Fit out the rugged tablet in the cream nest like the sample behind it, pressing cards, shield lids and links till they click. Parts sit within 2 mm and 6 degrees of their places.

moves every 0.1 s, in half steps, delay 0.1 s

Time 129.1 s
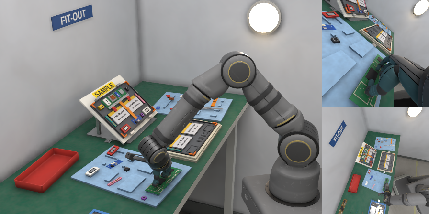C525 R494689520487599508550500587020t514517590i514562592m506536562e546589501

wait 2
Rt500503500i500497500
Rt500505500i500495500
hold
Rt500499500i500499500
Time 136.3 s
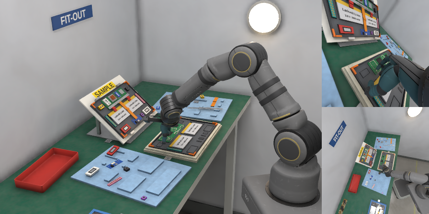C525 R497682574487599501507500600023t514515591i513564591m506537562e557588519

R469500351499440496500
R469500353501440496500
R469500353501440496500
R469500353501442496500
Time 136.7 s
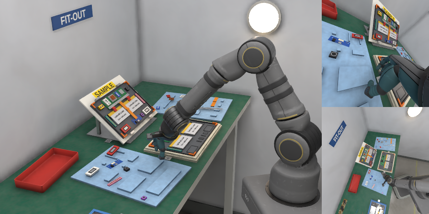C525 R491682544490599497466499594023t514515591i513564591m506537562e561581507

R469502353501442496500
R468502355501442496500
R471502363501444496500
R476506379500450498500
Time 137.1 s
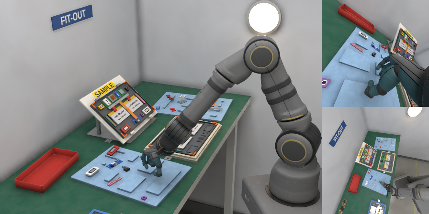C525 R486682521493600495438499578023t514515591i513564591m506537562e562579502

R479516402500460498500
R483526423500468498500
R488526449500478498500
R492522468500486500500
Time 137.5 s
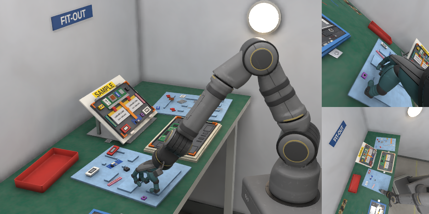C525 R483685504496600495421500561023t514515591i513564591m506537562e560580499

R495514483
R498508491
R498504498498498500500
hold
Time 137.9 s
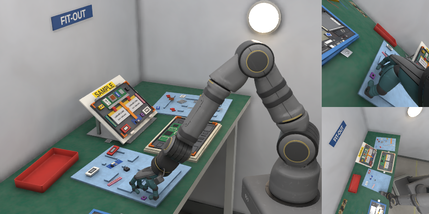C525 R482688500496600495418500557023t514515591i513564591m506537562e557581499

hold
R500500500
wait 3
R498500502t500505499i500495500
R493504503
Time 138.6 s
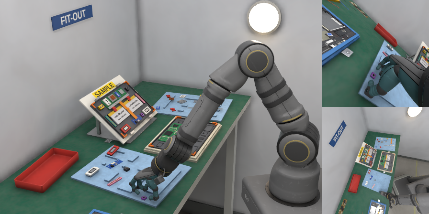C525 R482688500496600494418500557022t514515591i513564591m506537562e557581499

R493508505t500505500
R495512505i500495500
R497512504
R500508500t500501500i500496500
